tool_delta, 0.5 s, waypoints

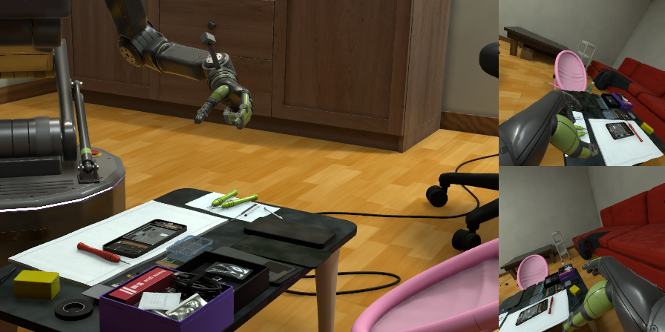R -562 276 1196, 85 50 16, 31 -22 -92, 96, tips 15 -12 123, 21 106 124, 4 106 125, -13 107 122, -28 104 102. L -56 373 1586, -41 46 -79, -87 8 49, 51, tips 15 -1 125, 15 -90 126, 6 -44 75, -10 -40 66, -22 -39 60. Camera 796, 1 28 96, 100 -2 0

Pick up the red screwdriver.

R500500500500500500500 L486519619481470527470t500480500i500523500m500500500r500500500l500500500
